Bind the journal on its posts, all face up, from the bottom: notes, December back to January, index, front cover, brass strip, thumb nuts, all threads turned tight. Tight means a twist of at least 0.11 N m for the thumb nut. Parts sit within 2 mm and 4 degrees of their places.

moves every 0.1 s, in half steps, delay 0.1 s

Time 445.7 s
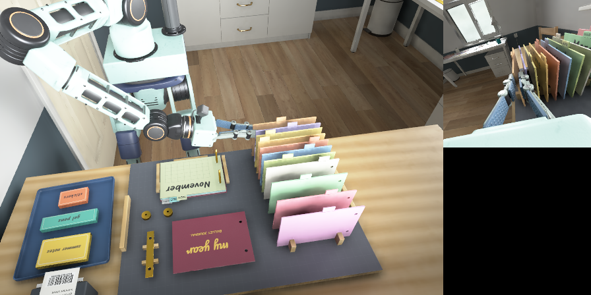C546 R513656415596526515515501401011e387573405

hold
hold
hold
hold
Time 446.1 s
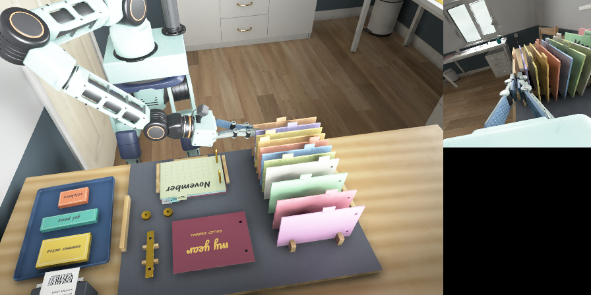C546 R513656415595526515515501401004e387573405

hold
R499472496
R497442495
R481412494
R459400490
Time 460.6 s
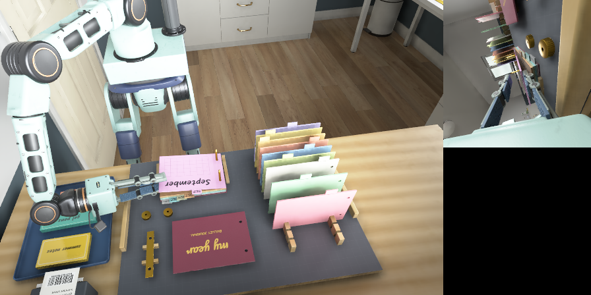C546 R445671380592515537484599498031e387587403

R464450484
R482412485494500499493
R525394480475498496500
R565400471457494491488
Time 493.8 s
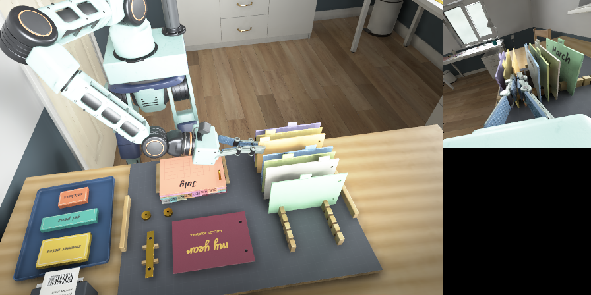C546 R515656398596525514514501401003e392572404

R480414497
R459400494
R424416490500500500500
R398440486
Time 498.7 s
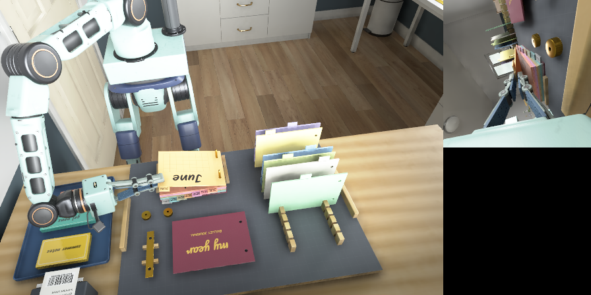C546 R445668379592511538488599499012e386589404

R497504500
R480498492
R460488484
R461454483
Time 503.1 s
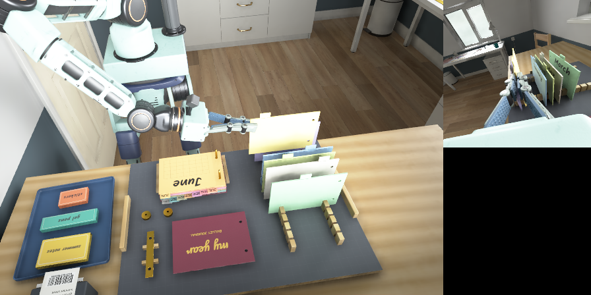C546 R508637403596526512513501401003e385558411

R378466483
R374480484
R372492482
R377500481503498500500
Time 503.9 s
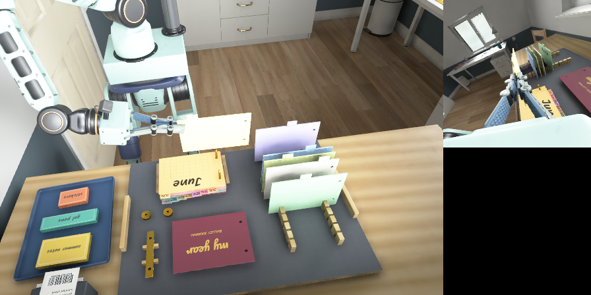C546 R462632395595526517511520403003e372541428

R476528476560504512500
R477526477560504512500
R477526477560504512500
R477526477560504512500
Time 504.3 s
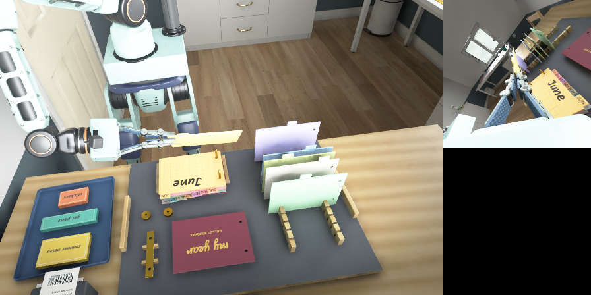C546 R456638390594524526506561421003e377547420

R477526477560504512500
R477526477560504512500
R477524477559504510500
R477526477559504510500
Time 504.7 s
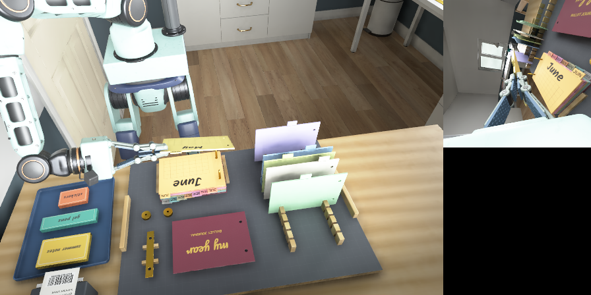C546 R451643385592519534498589455003e382557413

R477526477560506512500
R478528479554504511500
R485544486536504506500
R495558493517502503500
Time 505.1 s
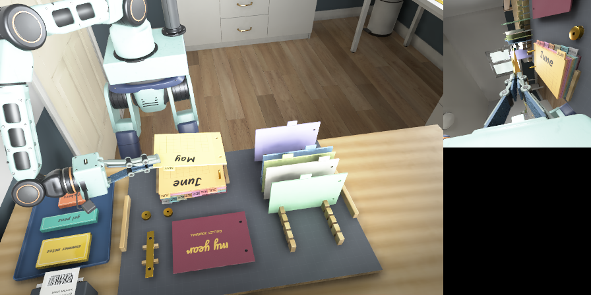C546 R446650380592512538490599495003e385570407

R500552500506502501500
R500536500
R500516500
hold
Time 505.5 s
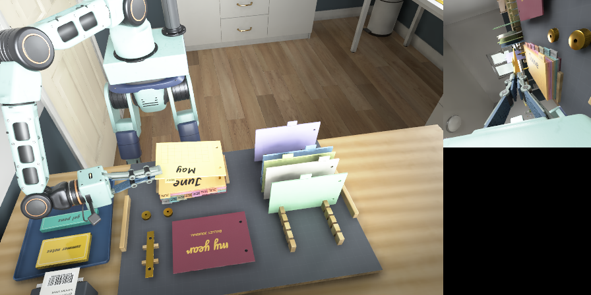C546 R445659379592510537489599499003e385580405

R501500502
hold
hold
R497502500502498499500
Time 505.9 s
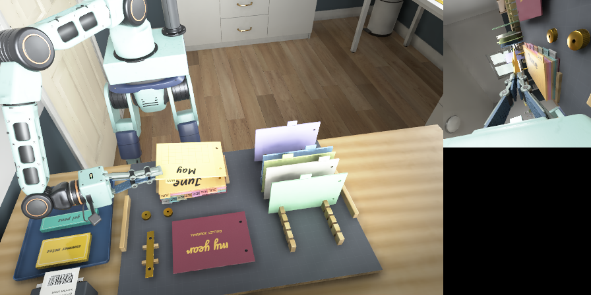C546 R445659380592511537489599499003e385580405

R496506501
R496510501
R498510501
R500510500
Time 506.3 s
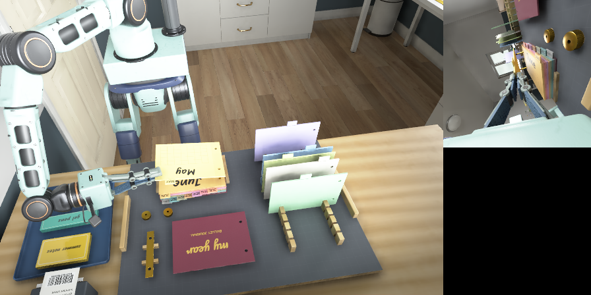C546 R445661380592510538489599500003e385582405

R500510500
R500512500
R500512500
R501512502
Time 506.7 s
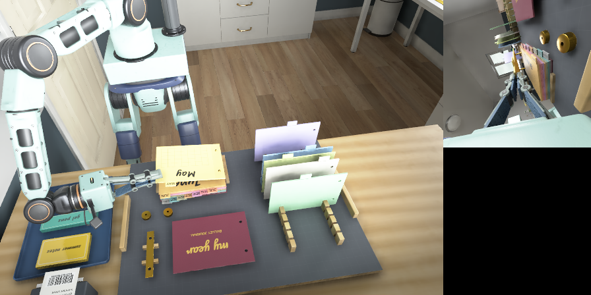C546 R445663380592510538489599500003e385585404

R501508502
hold
hold
hold
R500508500
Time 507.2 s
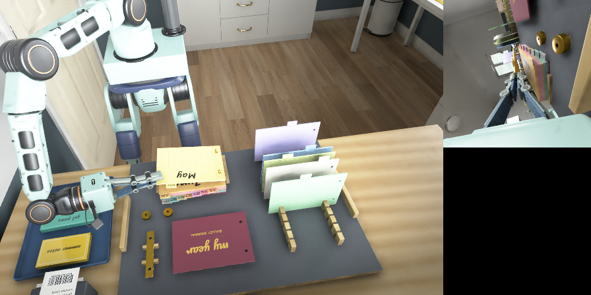C546 R445665380592510538489599500003e385586404

R500518500500500500510
R500520500500500500505
R500516500
R500510500
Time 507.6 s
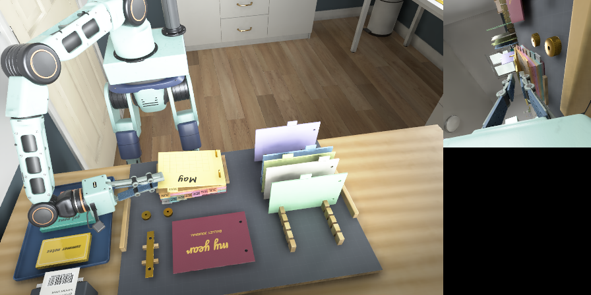C546 R445668380592510538489599500013e386589404

R496504498
R479498491
R462488485
R463456482e480476509
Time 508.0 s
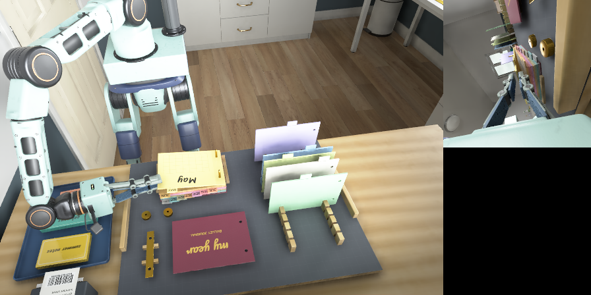C546 R442669379592510538489599500011e385591404

R481420487494498499500
R523400494475498496500
R566400500455496492500
R592406502441496490500
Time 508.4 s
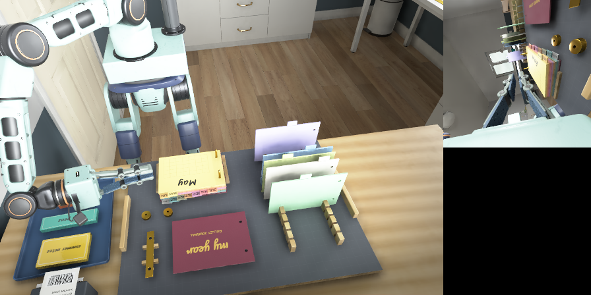C546 R442652376592513537491599487011e383578406

R602418502435496487500
R607444503429496486500
R610472503426494486500
R613504501426494486500
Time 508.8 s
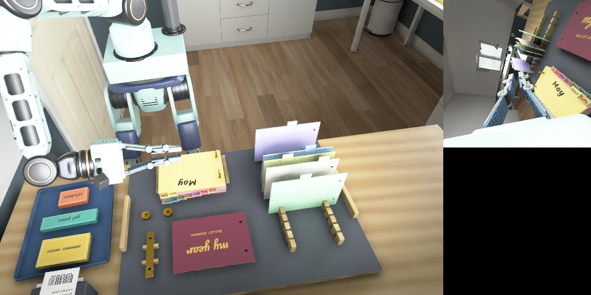C546 R464637377593522531500581441011e388556411

R613532501426496486500e508510494
R613550501426496486500
R612556502428496485500
R610558503431498485500
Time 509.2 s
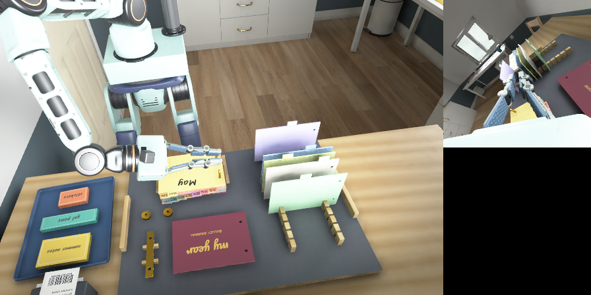C546 R489644377594526522510538408011e391556409

R603556504440498488500
R584540505461500493500
R558524503483502497500
R528512502494502499500
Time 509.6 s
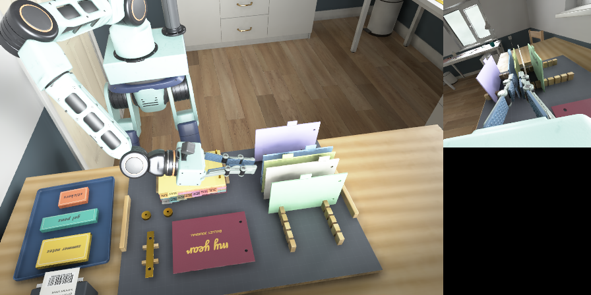C546 R509653379596525514514502401011e393569404

hold
hold
hold
R514506502
R528510505
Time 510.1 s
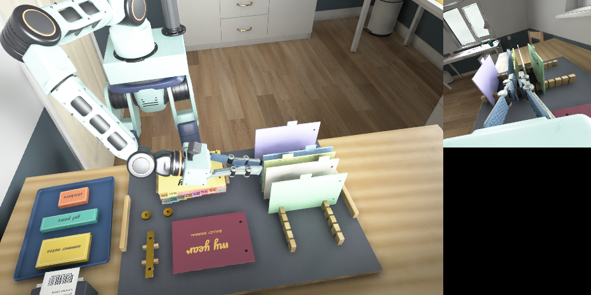C546 R511654379596525513513501401011e394572403

R533510506
R530508504
R518506502
hold
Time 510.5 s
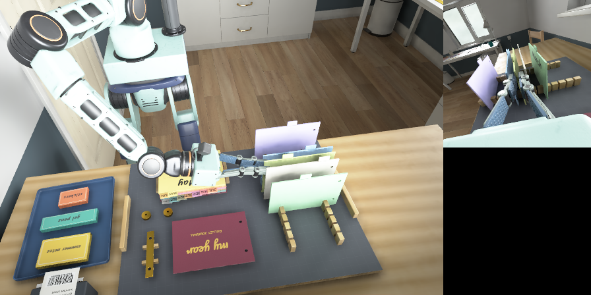C546 R517656380596525513513501401011e398574402

hold
R500498500500500500489
hold
R500500500
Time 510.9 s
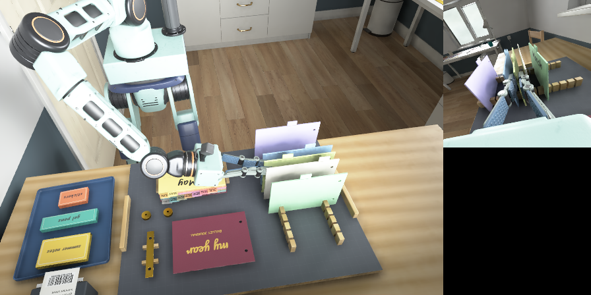C546 R518656380596525513513501401011e398575401

hold
hold
hold
R497474500
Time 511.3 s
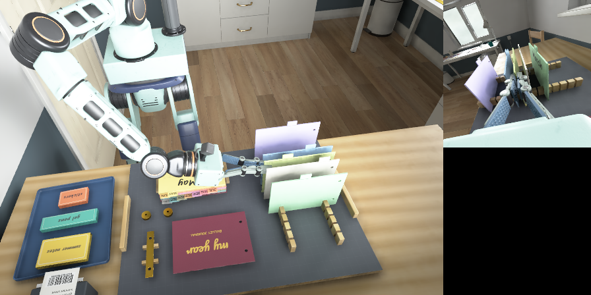C546 R518656380596525513513501401003e398575401

R494444499
R480412497
R459402494
R424416490
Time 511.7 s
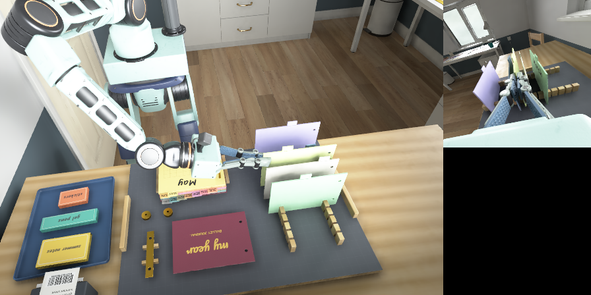C546 R516646379596526513513501401003e397565404

R396442488
R381464484e443464540
R375478483e445478536
R374492484e449490531
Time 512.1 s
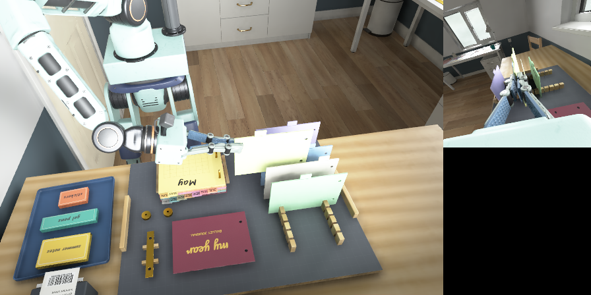C546 R496631377596526512513501401003e387551414

R376500484503498500500e456498524
R393512490520500503500
R414520497539502507500
R445526502552502508500
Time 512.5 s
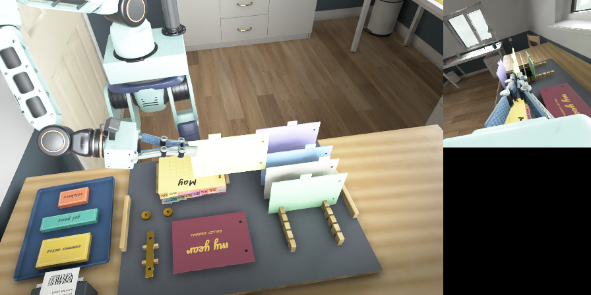C546 R470631374595526514513507401003e378549419

R463528506559504510500
R470528509560504512500
R470526509560504512500
R472526510560504512500
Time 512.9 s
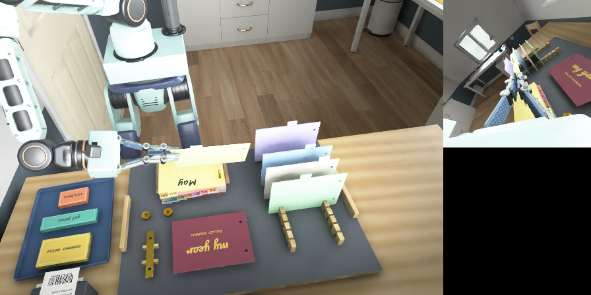C546 R460636375594526522508546412003e380552416

R472526510560504512500
R472526510559504510500
R471526508560504509500
R470526509561504511500
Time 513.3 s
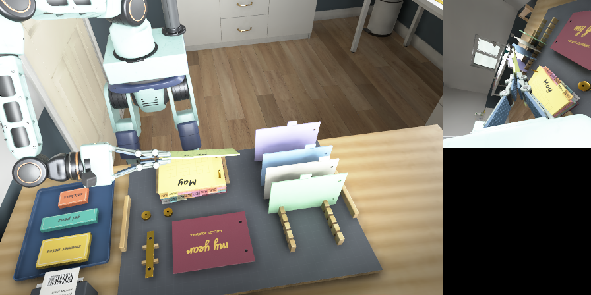C546 R454641377593522531501580440003e383559412

R472524510559502510500
R472524510559504510500
R473530507554504511500
R482544505537502508500
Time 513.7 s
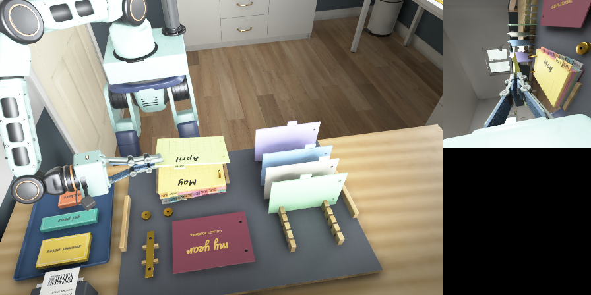C546 R447647379592514536493598482003e384568408

R493556505517500503500
R500550503506500501500
R500536500
R500518500
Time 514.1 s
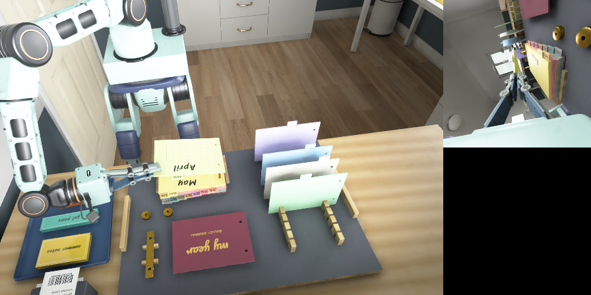C546 R445657380592510538489599500003e385579405

hold
hold
hold
hold
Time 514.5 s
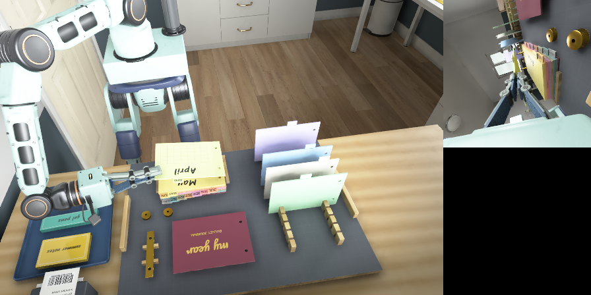C546 R445659380592511538489599499003e385581405

R500502500
R500506500500500497500
R500510500
R500510500
R500510500
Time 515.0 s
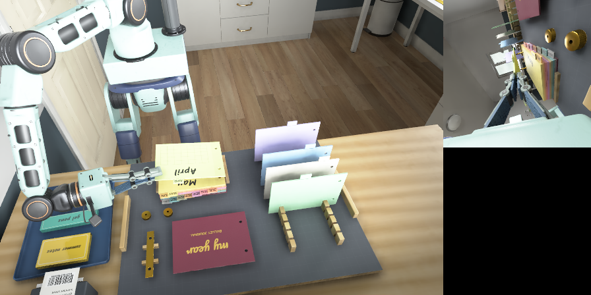C546 R445661380592510538490599500003e385583405

R500512500
R500512500
R500510500
R500510500
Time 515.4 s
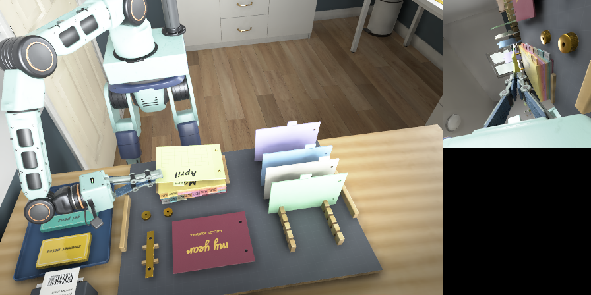C546 R445663380592510538490599500003e385585404

R500510500
hold
hold
hold
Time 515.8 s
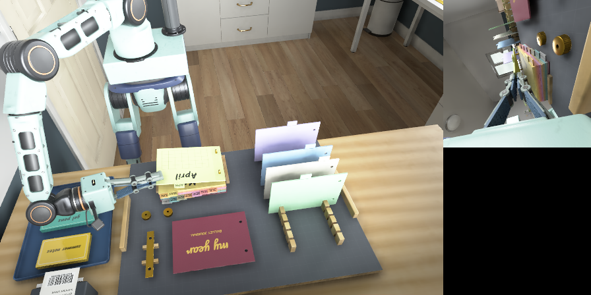C546 R445665380592510538490599500003e385587404

R500506500
R500512500500500500510
R501514502500500500505
R501512502
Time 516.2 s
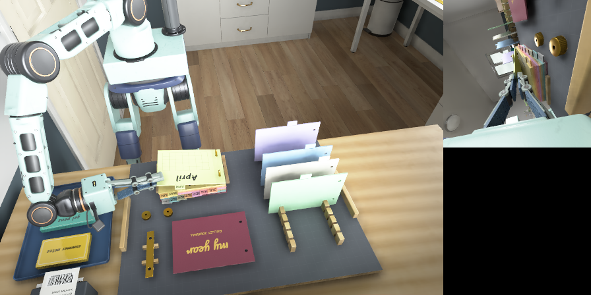C546 R445667380592510538489599499011e385588404

R500508500
R496504498
R480498492
R462488485
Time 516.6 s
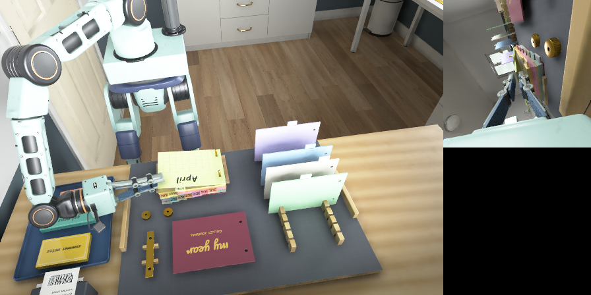C546 R444668379592510538490599499011e386590404

R464456484e481472511
R482422485494500499500e484436512
R526404484473498497500
R567404480453496492500
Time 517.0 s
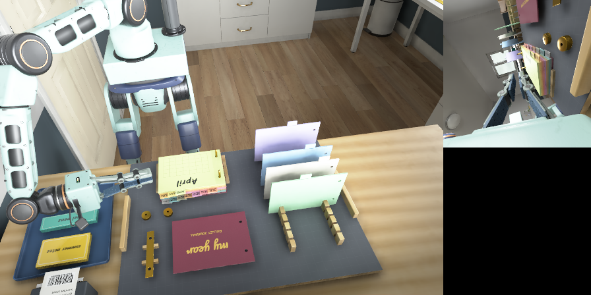C546 R439656376592511537490599495011e382584406

R594412478441496490500
R603424476436496489500
R611446473432496487500
R614474471428494485500
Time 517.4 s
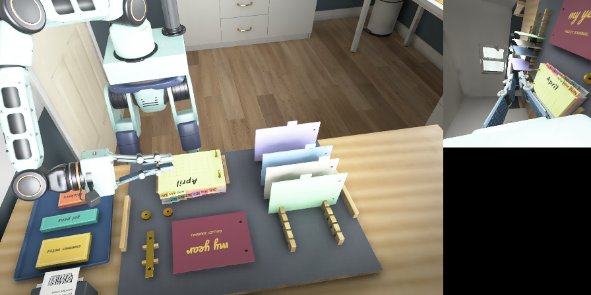C546 R459638371592520533498588452011e388562408

R615506473426496486500
R615532473426496486500
R615550473426496486500
R614558471428498485500e516562474
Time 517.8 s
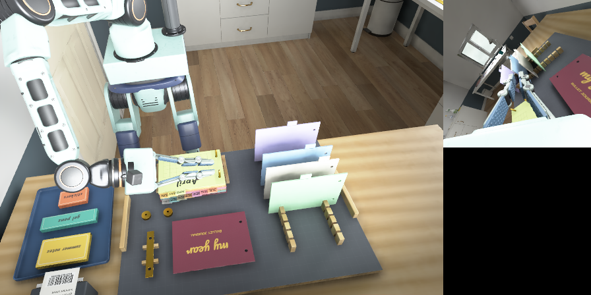C546 R484641366593526525509550414011e394560407

R612560475431498485500e517568476
R604554478440500488500
R584540490463500492500
R557526497483502497500
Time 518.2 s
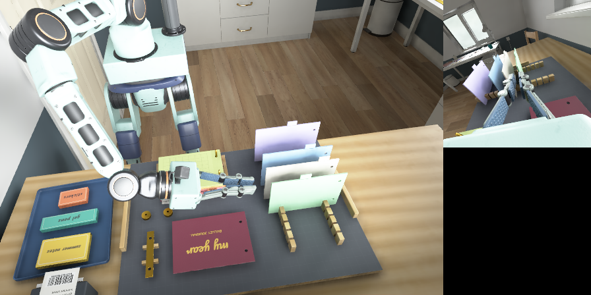C546 R508652361596526515514505401011e400573401

R529514499
hold
hold
hold
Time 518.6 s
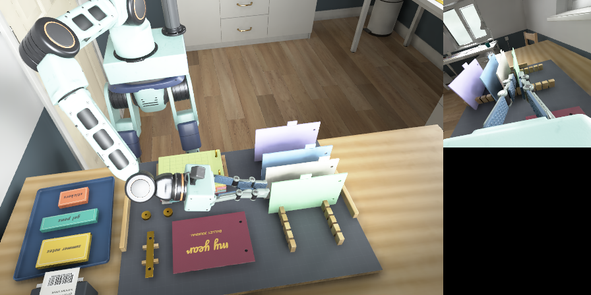C546 R513654361596526513513501401011e403577400

hold
R514504502
R529508506498498501500
R535508507
